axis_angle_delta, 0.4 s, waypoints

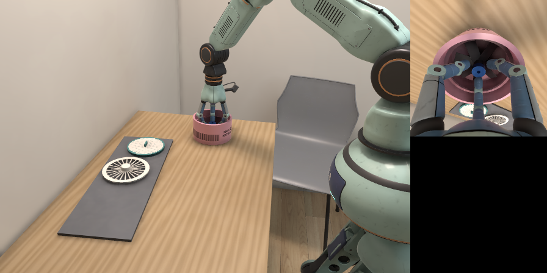R 465 -315 59, 0 0 -100, -18 98 0, 37, tips 0 -27 146, 23 13 147, -23 13 146. Base. Camera 283 810 598, 16 -87 -46, -98 -19 1

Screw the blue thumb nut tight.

position: 0.0 0.0 0.0; rotation: 0.00 0.00 1.00 29.7; gripper: 2.6; thumb: 0.0 0.6 0.0; index: -0.6 -0.3 0.0; middle: 0.5 -0.3 0.0
base: 0.0 0.0 0.0
